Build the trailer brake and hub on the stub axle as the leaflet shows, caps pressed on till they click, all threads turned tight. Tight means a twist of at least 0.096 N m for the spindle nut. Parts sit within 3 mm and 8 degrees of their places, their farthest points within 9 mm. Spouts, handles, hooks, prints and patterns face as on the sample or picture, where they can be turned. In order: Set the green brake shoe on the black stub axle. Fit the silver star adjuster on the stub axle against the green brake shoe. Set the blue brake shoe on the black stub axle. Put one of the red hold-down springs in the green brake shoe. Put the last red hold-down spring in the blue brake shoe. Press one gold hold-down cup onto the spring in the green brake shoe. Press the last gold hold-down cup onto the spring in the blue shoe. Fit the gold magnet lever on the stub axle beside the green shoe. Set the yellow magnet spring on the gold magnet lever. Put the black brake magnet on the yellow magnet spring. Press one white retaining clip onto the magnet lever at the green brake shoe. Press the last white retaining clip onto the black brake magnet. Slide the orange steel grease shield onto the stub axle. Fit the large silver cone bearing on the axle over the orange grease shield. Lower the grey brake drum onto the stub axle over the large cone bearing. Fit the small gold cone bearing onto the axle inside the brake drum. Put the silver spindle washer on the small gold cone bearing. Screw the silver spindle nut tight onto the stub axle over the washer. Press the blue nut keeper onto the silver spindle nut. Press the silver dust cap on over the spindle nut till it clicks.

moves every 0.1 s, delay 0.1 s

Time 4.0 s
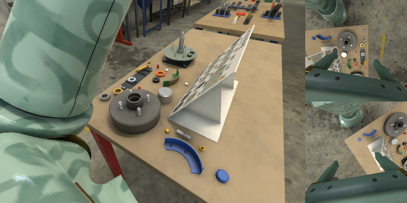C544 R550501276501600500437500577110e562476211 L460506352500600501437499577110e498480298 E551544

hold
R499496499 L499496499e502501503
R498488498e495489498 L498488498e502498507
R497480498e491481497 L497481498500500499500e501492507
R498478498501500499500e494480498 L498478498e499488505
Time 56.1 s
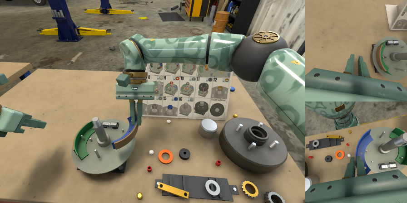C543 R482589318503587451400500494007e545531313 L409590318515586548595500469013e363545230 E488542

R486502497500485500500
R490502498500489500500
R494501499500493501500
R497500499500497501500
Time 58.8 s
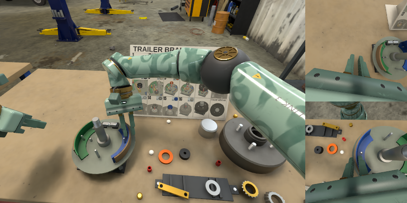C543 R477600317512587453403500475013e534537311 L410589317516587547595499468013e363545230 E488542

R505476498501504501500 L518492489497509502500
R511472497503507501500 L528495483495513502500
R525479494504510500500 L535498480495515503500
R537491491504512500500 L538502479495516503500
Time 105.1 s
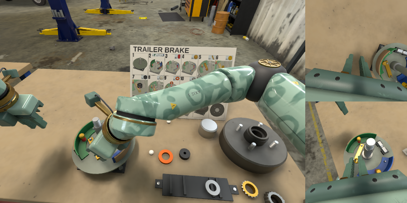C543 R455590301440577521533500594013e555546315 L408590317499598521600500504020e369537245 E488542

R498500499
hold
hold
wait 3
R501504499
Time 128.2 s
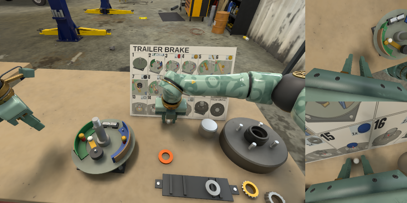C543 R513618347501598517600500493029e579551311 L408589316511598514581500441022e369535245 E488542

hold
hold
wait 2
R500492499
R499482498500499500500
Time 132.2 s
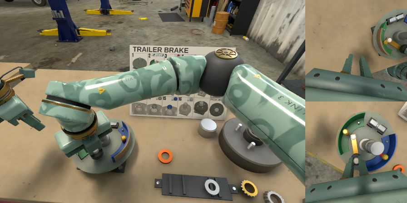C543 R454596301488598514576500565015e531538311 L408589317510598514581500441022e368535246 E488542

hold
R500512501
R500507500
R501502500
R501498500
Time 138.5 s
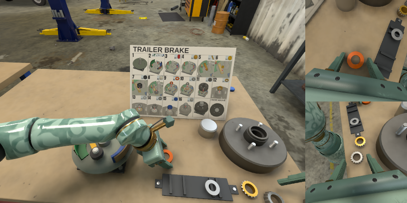C543 R585610275436577505507500600062e629539206 L509620308549587510519500402065e413563282 E488542

L500499500500500499478
hold
L500500500500500500500
hold
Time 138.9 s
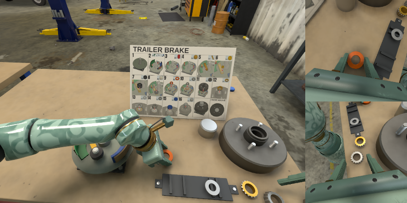C543 R585610275436577505507500600062e629539206 L509619308550586510519500402046e413563282 E488542

hold
hold
L500493499
L500484499500499500500
L498472500500496500500
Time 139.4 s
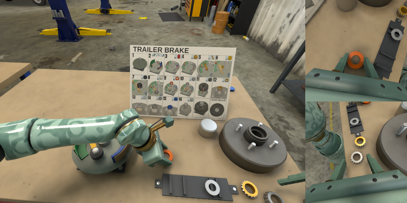C543 R585610275436577505507500600062e629539206 L509617308549586510519500402046e413561282 E488542

L496463500500493500500
L492456501500492500500
L486454502500491500500
L479456502500491500500
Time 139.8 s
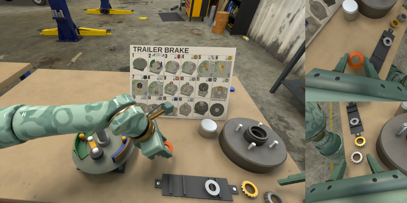C543 R585610275436577505507500600062e629539206 L507603308548586514528500404046e410553283 E488542

L472460504500491500500
L465466505500490500500
L460472506500490499500
L456477506500491499500
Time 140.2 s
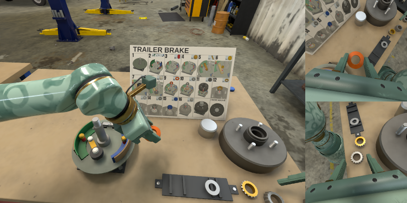C543 R585610275436576505507500600062e629539206 L495585310546586522542500409046e400543279 E488542

L454481507500491500500
L453483507500490500500
L453484507500490500500
L456488507500491501500
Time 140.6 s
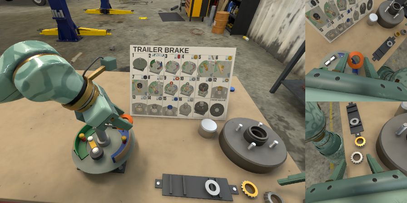C543 R585610275436576505507500600062e629539206 L472575313543585529557500418046e382538265 E488542

L460493506500492501500
L472499504500494500500
L484505502500497500500
L493505501
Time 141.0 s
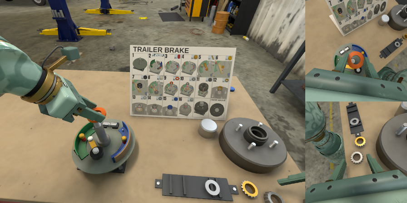C543 R585610275436577505507500600062e629539206 L458573315540585534565500424046e376538257 E488542

L498502501500499500500
L500500500
hold
hold
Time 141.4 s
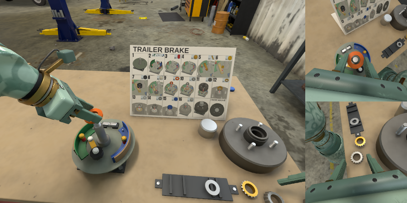C543 R585610275436577505507500600062e629539206 L456574315539585534566500425046e375539257 E488542

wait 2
L501507500500500501500
L501515500499500502500
L501518500
L500519500
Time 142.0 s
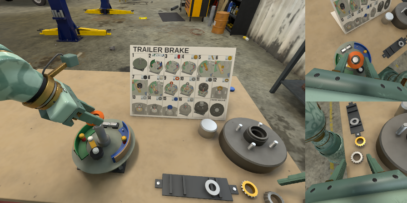C543 R585610275436577505507500600062e629539206 L457578315538586533566500425046e376541258 E488542

L500517499
R499500499 L500515499
R495503500 L500520499
R490507501 L500527499e498511498
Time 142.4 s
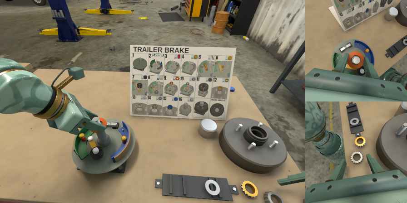C543 R585610275436577505507500600062e629539206 L457586315538586533566500425046e376545257 E488542

R489511501 L500529500e499512498
R491514500 L500528500e500514498
R495515499 L500520499e500511498
R499513499 L500513499e500506499
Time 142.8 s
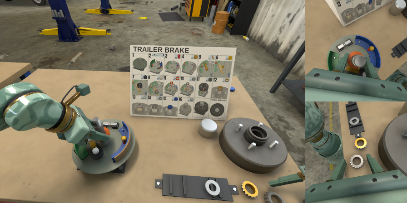C543 R580615275436576505507500600062e631541210 L457599315538587533566500425046e376550257 E488542

R500507500
L500501500
hold
R500500500499500500480
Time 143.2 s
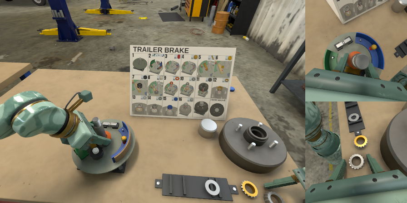C543 R580618276436576505507500600062e631542211 L457601315538586533566500425046e376551257 E488542

hold
hold
L500500500500500500500
hold
hold
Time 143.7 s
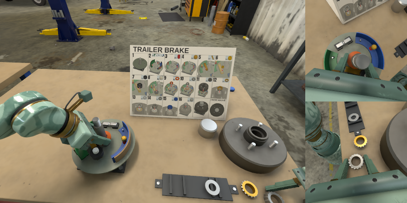C543 R580618276436576505507500600046e631542211 L457601315538586533566500425046e376551257 E488542

L500500500500500500510
R500498499 L500498500
R500492499 L500491499
R498484501 L500481499
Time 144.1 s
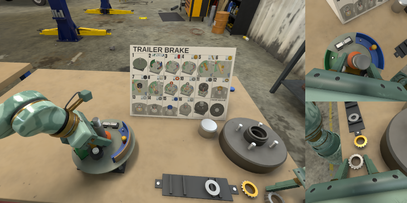C543 R580617275436577504507501600046e631541210 L457600315538586533566500425056e376550256 E488542

R492473507 L498468499
R484466514500502500500e501498501 L497458499
R474469522500503500500e505505514 L494454499
R466476528501503500500e509507529 L489456497
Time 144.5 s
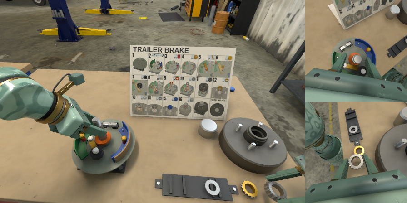C543 R573604281437577506510501600046e632541213 L455583315538586533566500425056e375542256 E488542

R462483532501504500500e510508541 L479473497
R460487533500505501500 L470493498
R458488533500505501500 L463507509
R459489533501505500500 L460514523
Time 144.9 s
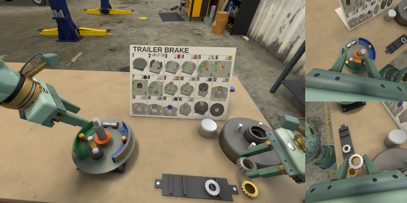C543 R556597295437577509516501599046e635543234 L443577315538586533566500425056e370540248 E488542

R459489533501505500500 L462515533
R458489531501505500500 L465514538500500501500
R457488530501505500500 L469515538
R456488529501505501500 L473517534
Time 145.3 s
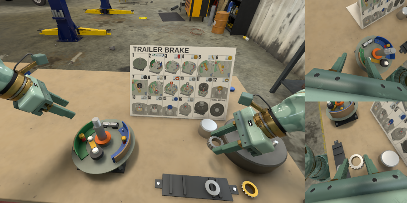C543 R537592309438577514523501597046e631542261 L427584331538586533565499424056e371543250 E488542

R455487528501505501500 L482516523
R455487526501505500500e470492554 L491514512
R454487523501506500500 L496508505
R454486521501506500500
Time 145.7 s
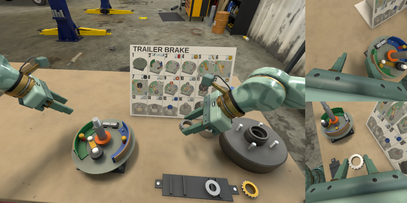C543 R516586319439577519530500595046e619539285 L422589337538586533566500424056e373545253 E488542

R452485518501506500500
R451485514501506500500 L501500499
R451485509501506501500
R450483503501507501500e451488529
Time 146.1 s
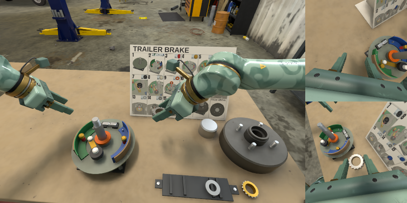C543 R498581325441577524537500593046e605536298 L422589337538586533566500425056e373545253 E488542

R451483495501507500500e450485525
R452483489501507500500e449483520
R452484486501507500500e447485516
R453485485501506500500e446484511
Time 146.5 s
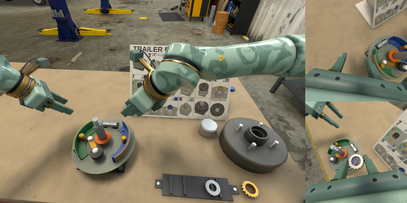C543 R473573321444577531548500588046e576529311 L422589338538586533566500425056e373545253 E488542

R455488484500506501500
R459492485500506501500
R472499489501504500500
R484504494501502500500
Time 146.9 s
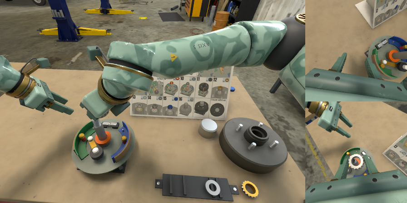C543 R456570315447577536555500583046e556524313 L422590338538586533566500425056e373545253 E488542

R494504498
hold
hold
hold
hold
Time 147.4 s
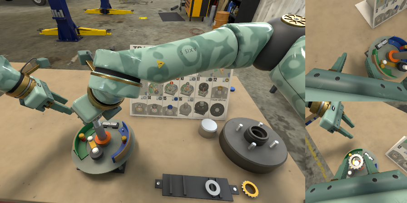C543 R454572314446576536556500583046e554525313 L422590338538586533566500425056e373545253 E488542

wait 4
R501499499
hold
hold
R500499499
hold
R500500499
R500506497
R500513496500500501500
R500518497
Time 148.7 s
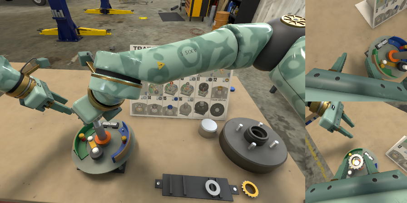C543 R454573314447576536556500583046e554526313 L422590338538586533566500425056e373545253 E488542

R500519499
R500517499
R500514499
R501518499
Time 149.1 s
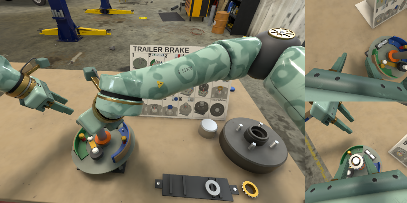C543 R454582313446576536556500583046e553532314 L422590338538586533566500425056e373545253 E488542

R500524499
R500527499
R500525499e496513500
R500519499
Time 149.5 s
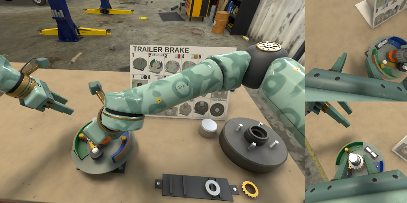C543 R454593313446576536556500583046e552539314 L422590338538586533566500425056e373545253 E488542

R501512499
R501505499
hold
R500501499
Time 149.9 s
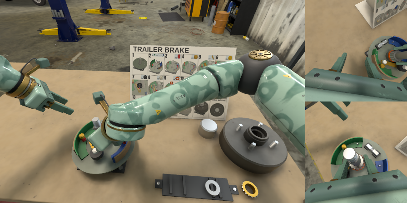C543 R454597314445576536556501583046e552541315 L422590338538586533566500425056e373545253 E488542

hold
R500501499500500499510
R500500499500500499507
R500498499
R501491500
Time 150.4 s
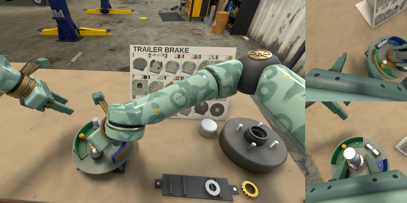C543 R454597313446576536556500583053e552541314 L422590338538586533566500425056e373545253 E488542

R501483500500499500500
R501470500499497499500
R502460500499496498500
R511459500499495498500
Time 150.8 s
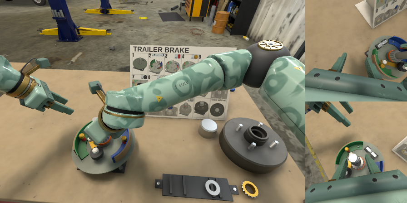C543 R455585314446577533553500585053e554533314 L422590338538586533566500425056e373545253 E488542

R522465500498494497500
R536479501498493497500
R546494501498493497500
R551502501498493497500e553500490
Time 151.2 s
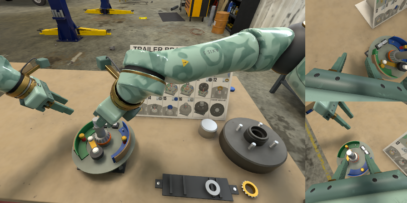C543 R467575314446580527545500589053e565527313 L422590338538586533566500425056e373545253 E488542

R553504501498493497526
R553505500498493496500
R554506500498493496500
R553506501498493496500
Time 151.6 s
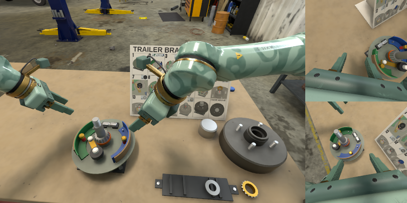C543 R492577315448583519534500594079e594529304 L422590338538586533566500425056e373545253 E488542

R554506501498493496500
R554505500498493496500
R553505500498493496500
R553505500499493496500
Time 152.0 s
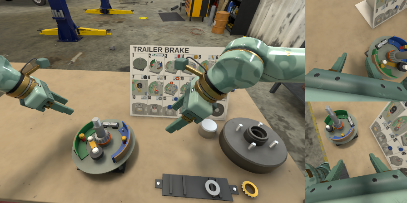C543 R516579316450586512524500597079e613533290 L422590338538586533566500425056e373545253 E488542

R554505501499493496500
R554506501499493496500
R554506500499493496500
R554506500499493495500
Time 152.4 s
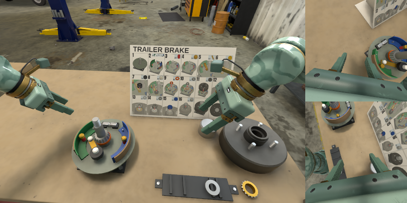C543 R539581317454588507513500599079e626537274 L422590338538586533566500425056e373545253 E488542

R554505501499493495500
R554505501499493496500
R554506501499493496500
R554507501499493495500
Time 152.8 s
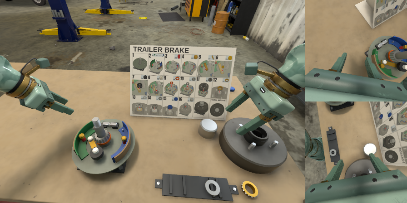C543 R560583318458591502504500600079e631540264 L422590338538586533566500425056e373545253 E488542

R553507501499493495500
R550510501500494495500
R545513500500494496500e502506487
R532514500500495497500e501505493
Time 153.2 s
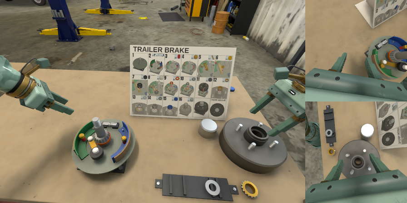C543 R582586319463593498494500600079e633542255 L422590338538586533566500425056e373545253 E488542

R518513500e500503497
R507508499500499498500e500501499 Le500496499
hold
hold
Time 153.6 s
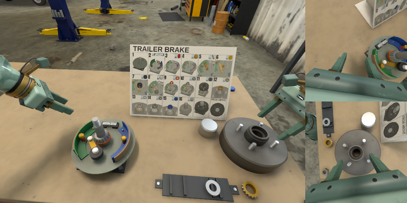C543 R588590319465594497490500599079e634543252 L422589338538586533566500425056e373545253 E488542

hold
hold
hold
hold
R495503500
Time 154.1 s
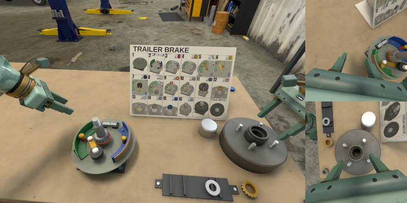C543 R589590319466594497490500600079e634543252 L422589338538586533566500425056e373545253 E488542

R489507500
R488511500
R490515500
R494517499500501500500
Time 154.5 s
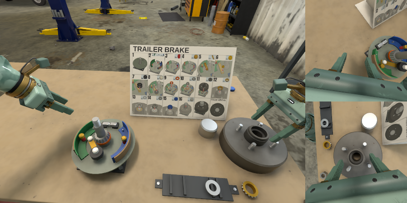C543 R584595319466594497490500600079e633543254 L422589338538586533566500425056e373545253 E488542

R498517499
R500515499500500500500
R500513500
R500507500
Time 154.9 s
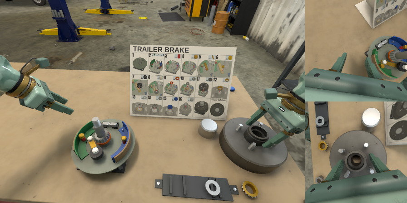C543 R583602319466594496491500600079e633543255 L422589338538586533566500425056e373545253 E488542

hold
hold
R500500499500500500473
hold
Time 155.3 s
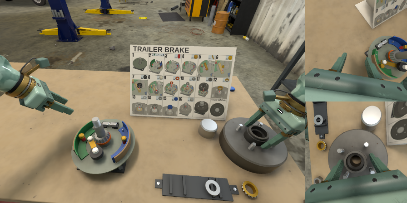C543 R583603319466594497491500600076e633543255 L422589338538586533566500425056e373545253 E488542

hold
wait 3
R500495500 L492499498
R500489500 L483499496
R499479499 L472499493
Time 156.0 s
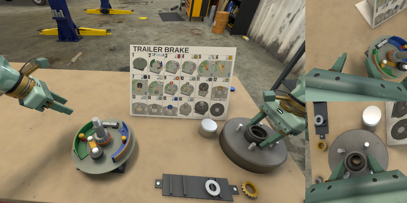C543 R583603318466594496491501600064e633543254 L419589337538586533566500425056e371544250 E488542

R496467495500501501500 L465499491
R486458484500502505500 L467499491
R476447475501503508500 L476499492
R465451478500502507500 L488500495
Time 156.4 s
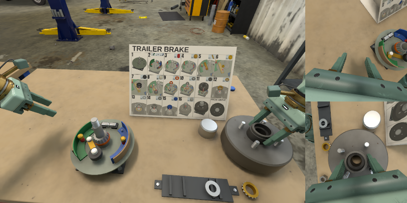C543 R579594313463593497493501600064e634543249 L406589334538586533566500425056e368544244 E488542

R455460489501501504500 L496500497
R449468497501501503500
R449467500
R450466501501499501500e486484542
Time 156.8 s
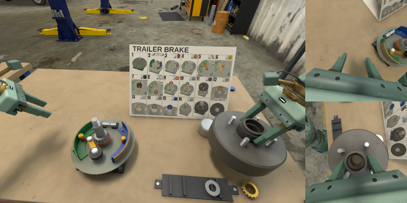C543 R562583309460591498497501600064e633541255 L404589333538586533566500425056e368544244 E488542

R450466501501499500500e482479545
R450467503501500500500e478476544
R450467504e473476543
R450467504e467476540 L499499498
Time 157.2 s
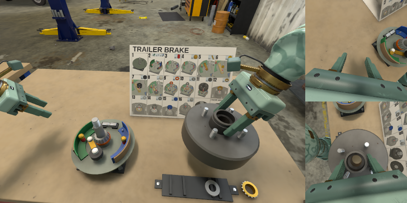C543 R538574310461592498499502600064e621532280 L405590334538586533566500425056e368544244 E488542

R450466503502500501500e464474537
R450466503e460475534
R450465504502500501500e458475530
R450466504502500501500e455475526
